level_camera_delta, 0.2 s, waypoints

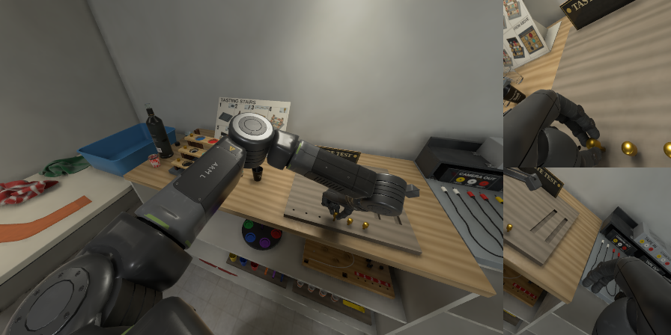R 471 279 38, 3 100 8, 37 -9 92, 72, tips 15 3 125, 24 90 126, 6 90 125, -10 40 66, -21 39 59. L 266 456 354, 0 100 0, 15 0 -99, 7, tips 16 -35 124, 24 -57 125, 7 -56 126, -10 -40 62, -21 -39 56. Base. Head 37 34. Camera 512, -2 59 80, 100 3 0

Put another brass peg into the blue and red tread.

R500500500500500500500t500500500i500500500m500500500r500500499l500500499 L496475503500499500493t500488496i499505499m499506497r500499498l500500498 B500500500
